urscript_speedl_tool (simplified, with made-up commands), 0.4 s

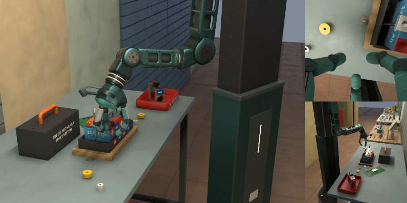R -139 543 1200, -9 100 2, 60 4 80, 40, tips 0 -28 152, 25 14 153, -25 14 153. Base. Camera 1450, 0 35 94, 100 0 0

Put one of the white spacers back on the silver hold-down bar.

speedl(in_tool([-0.113, -0.175, 0.087, -0.05, -0.11, -0.20]), a=5)
rq_move(185)
set_thumb([0.000, 0.000, 0.000])
set_index([0.000, 0.000, 0.000])
set_middle([0.000, 0.000, 0.000])
set_base([0.000, 0.000, 0.000])
